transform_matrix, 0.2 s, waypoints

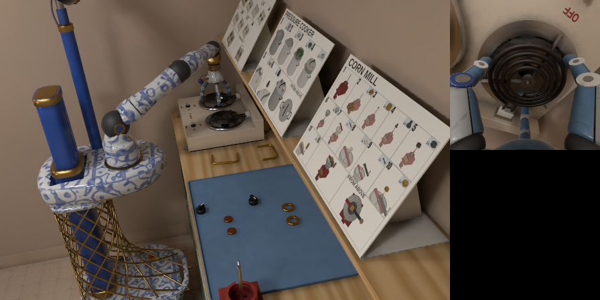R 523 390 103, -1 -1 -100, 0 100 -1, 131, tips 0 -67 148, 65 38 147, -68 38 146. Base. Camera 263 -1654 1034, 12 85 -52, 98 -18 -8
matrix: -1.000 0.001 -0.011 0.523 0.001 1.000 -0.015 0.390 0.011 -0.015 -1.000 0.103; gripper: 0.131; thumb: 0.000 -0.067 0.148; index: 0.065 0.038 0.147; middle: -0.068 0.038 0.146
base: 0.000 0.000 0.000

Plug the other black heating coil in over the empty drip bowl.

matrix: -1.000 -0.006 -0.002 0.535 -0.006 1.000 -0.012 0.391 0.002 -0.012 -1.000 0.102; gripper: 0.116; thumb: 0.000 -0.013 0.140; index: -0.010 -0.006 0.124; middle: 0.010 -0.006 0.125
